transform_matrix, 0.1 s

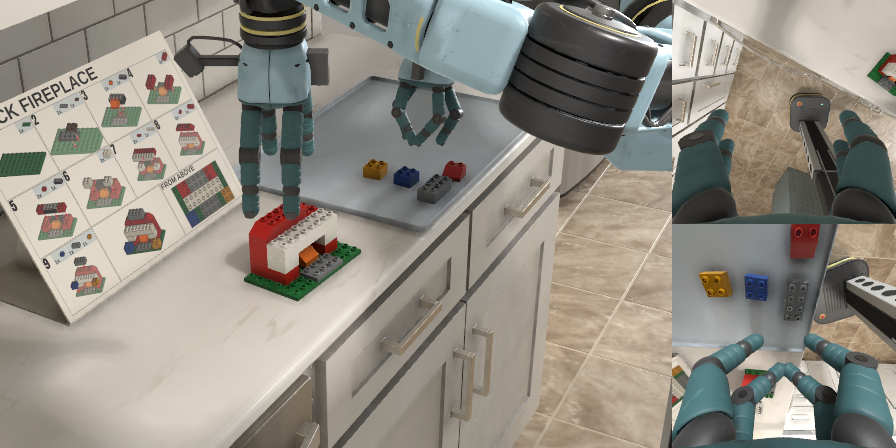R 321 -347 1030, 9 25 -96, -94 35 1, 41, tips 19 -29 131, 19 28 131, -19 5 131, -19 -5 131. L 452 290 1274, 0 0 -100, 0 -100 0, 112, tips 19 66 131, 19 -66 131, -19 -66 131, -19 66 131. Base. Camera 316 1206 1726, 8 -87 -48, -100 -8 -1
right matrix: -0.339 -0.937 0.085 0.321 -0.903 0.350 0.249 -0.347 -0.264 0.007 -0.965 1.030; gripper: 0.041; thumb: 0.019 -0.029 0.131; index: 0.019 0.028 0.131; middle: -0.019 0.005 0.131; ring: -0.019 -0.005 0.131
left matrix: 1.000 0.002 -0.003 0.452 0.002 -1.000 -0.001 0.290 -0.003 0.001 -1.000 1.274; gripper: 0.112; thumb: 0.019 0.066 0.131; index: 0.019 -0.066 0.131; middle: -0.019 -0.066 0.131; ring: -0.019 0.066 0.131
base: 0.000 0.000 0.000

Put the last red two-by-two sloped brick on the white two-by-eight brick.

right matrix: -0.325 -0.940 0.104 0.281 -0.897 0.342 0.281 -0.398 -0.299 -0.002 -0.954 1.009; index: 0.019 0.029 0.131; middle: -0.019 -0.032 0.101; ring: -0.019 0.033 0.102
